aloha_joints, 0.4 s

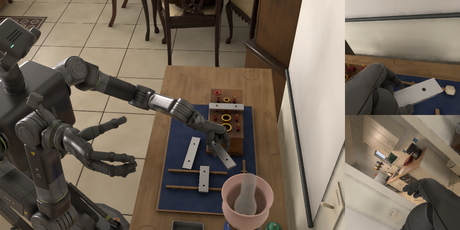R joints 75 6 -10 114 8 -97 106, 543 -138 629, 74 67 2, 67 -74 -8, 96, tips 15 -12 123, 21 106 124, 4 106 125, -13 107 122, -28 104 102. L joints 35 37 -22 101 16 -83 85, 585 326 144, 38 -28 -88, -59 -81 0, 19, tips 15 -23 124, 15 -69 125, 6 -45 63, -10 -43 56, -22 -42 51. Torso joints 302. Base. Camera 932 -575 1233, -38 62 -68, 87 48 -5
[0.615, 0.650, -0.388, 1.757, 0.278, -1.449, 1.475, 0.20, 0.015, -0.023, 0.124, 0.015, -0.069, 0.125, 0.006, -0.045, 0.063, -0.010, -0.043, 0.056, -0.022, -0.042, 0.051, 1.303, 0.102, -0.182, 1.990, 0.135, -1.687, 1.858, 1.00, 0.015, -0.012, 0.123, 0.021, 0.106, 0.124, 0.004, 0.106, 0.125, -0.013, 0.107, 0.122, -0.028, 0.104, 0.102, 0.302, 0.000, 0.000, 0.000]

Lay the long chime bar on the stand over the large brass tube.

[0.643, 0.670, -0.350, 1.776, 0.158, -1.677, 1.666, 0.04, 0.016, -0.037, 0.121, 0.017, -0.055, 0.122, 0.006, -0.044, 0.062, -0.010, -0.042, 0.056, -0.021, -0.042, 0.051, 1.304, 0.102, -0.182, 1.990, 0.135, -1.688, 1.858, 1.00, 0.015, -0.012, 0.123, 0.021, 0.106, 0.124, 0.004, 0.106, 0.125, -0.013, 0.107, 0.122, -0.028, 0.104, 0.102, 0.302, 0.000, 0.000, 0.000]
